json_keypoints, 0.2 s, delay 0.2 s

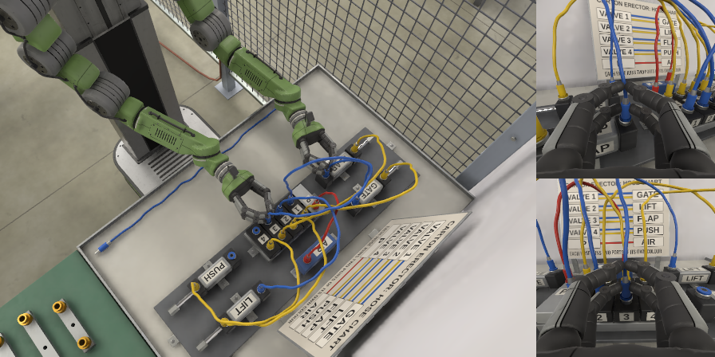R 686 -41 100, 100 0 3, 0 -100 0, 0, tips 18 -8 147, 18 6 147, -18 11 146, -18 -12 146. L 694 177 101, 95 -31 2, -31 -95 -1, 0, tips 18 6 147, 18 -10 148, -18 -11 147, -18 12 146. Base. Camera 948 -293 1159, -29 28 -91, 67 74 1
{"right": {"points": [565.8, -40.3, 97.0, 685.7, -30.5, 100.4, 685.7, -50.5, 100.3], "thumb": [18.4, -8.1, 146.9], "index": [18.4, 6.1, 146.9], "middle": [-18.4, 11.3, 145.5], "ring": [-18.4, -11.8, 145.5]}, "left": {"points": [580.3, 214.7, 98.0, 691.2, 167.9, 100.4, 697.4, 187.0, 100.6], "thumb": [18.4, 5.5, 147.2], "index": [18.4, -9.7, 147.8], "middle": [-18.4, -11.1, 146.5], "ring": [-18.4, 11.9, 146.2]}, "base": [0.0, 0.0, 0.000]}

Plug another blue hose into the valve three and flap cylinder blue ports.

{"right": {"points": [567.8, -40.1, 101.5, 687.8, -30.3, 103.2, 687.8, -50.3, 103.2], "thumb": [18.4, 22.3, 127.2], "index": [18.4, -35.0, 115.2], "middle": [-18.4, -27.0, 119.8], "ring": [-18.4, 25.8, 119.9]}, "left": {"points": [582.6, 215.0, 102.4, 693.5, 168.3, 103.6, 699.7, 187.3, 103.5], "thumb": [18.4, -25.8, 126.4], "index": [18.4, 33.8, 116.0], "middle": [-18.4, 29.5, 118.8], "ring": [-18.4, -28.4, 119.4]}, "base": [0.1, 0.1, 0.000]}
